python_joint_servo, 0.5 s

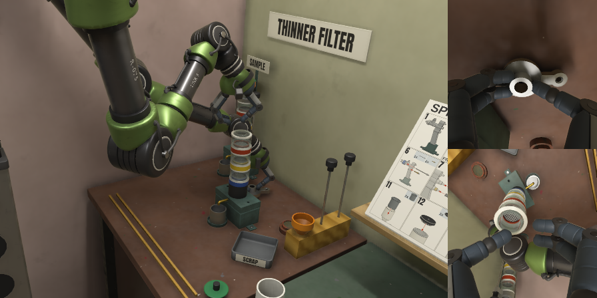R joints -32 10 115 -33 -96 -132, 503 -22 302, 6 6 -100, -89 45 -3, 26, tips 0 -22 129, 12 21 130, -12 21 130. L joints -17 28 41 10 -30 165, 639 40 21, 0 0 -100, 91 -42 0, 21, tips 0 19 129, 12 -18 131, -12 -18 131. Torso joints 774. Base. Camera -112 -847 695, 52 74 -42, 83 -56 5
right.servo_j([-0.566, 0.183, 2.011, -0.574, -1.682, -2.304])
right.gripper.move(0.026)
right.move_thumb(0.000, -0.022, 0.129)
right.move_index(0.012, 0.021, 0.130)
right.move_middle(-0.012, 0.021, 0.130)
left.servo_j([-0.298, 0.488, 0.720, 0.178, -0.520, 2.878])
left.gripper.move(0.021)
left.move_thumb(0.000, 0.019, 0.129)
left.move_index(0.012, -0.018, 0.131)
left.move_middle(-0.012, -0.018, 0.131)
torso.move(0.774)
base.move(0.000, 0.000, 0.000)

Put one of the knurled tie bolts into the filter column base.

right.servo_j([-0.349, 0.310, 1.849, -0.553, -1.654, -2.328])
right.gripper.move(0.034)
right.move_thumb(0.000, -0.026, 0.129)
right.move_index(0.012, 0.025, 0.130)
right.move_middle(-0.012, 0.025, 0.130)
left.servo_j([-0.283, 0.361, 1.230, 0.282, -0.941, 2.701])
left.gripper.move(0.006)
left.move_thumb(0.000, 0.015, 0.127)
left.move_index(0.012, -0.015, 0.130)
left.move_middle(-0.012, -0.016, 0.130)
